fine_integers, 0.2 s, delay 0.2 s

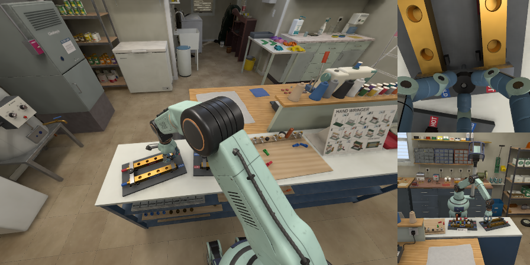R 477 318 68, 0 0 -100, 93 -37 0, 21, tips 0 -18 145, 16 9 145, -16 10 145. Base. Head -6 47. Camera 51 202 715, 68 -7 -73, -11 -99 0
47745,31813,6808,-26012,-17590,13,2057,0,-1800,14469,1597,929,14506,-1558,973,14518,0,0,0,-1057,8208

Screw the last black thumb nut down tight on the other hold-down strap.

47742,31816,6906,-29042,-11944,14,2001,0,1028,12599,-1935,-1110,11509,1846,-1110,11545,-4,12,-1,-1076,8206
